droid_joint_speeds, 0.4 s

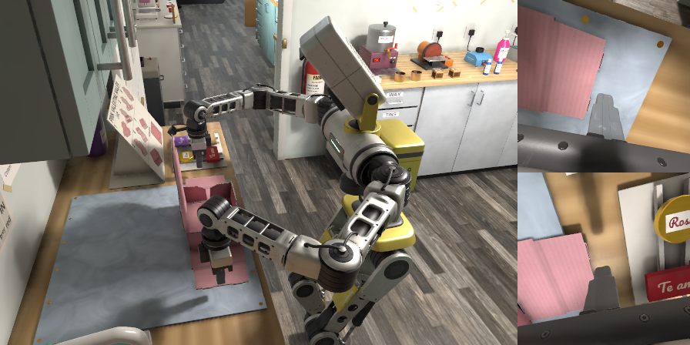R joints 82 51 -77 88 -97 98 -145, 496 -294 47, 0 -4 -100, 2 -100 4, 0. L joints 83 48 -79 91 -94 98 -134, 485 257 48, -2 1 -100, -7 100 1, 0. Torso joints 394. Base. Camera 537 993 842, -16 -82 -55, -98 19 1

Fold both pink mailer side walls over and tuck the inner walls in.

[0.00, 0.00, 0.00, 0.00, 0.00, 0.00, 0.00, 1.00, 0.00, 0.01, -0.01, 0.03, -0.03, 0.00, -0.04, 1.00, 0.000, 0.000, 0.000, 0.000]
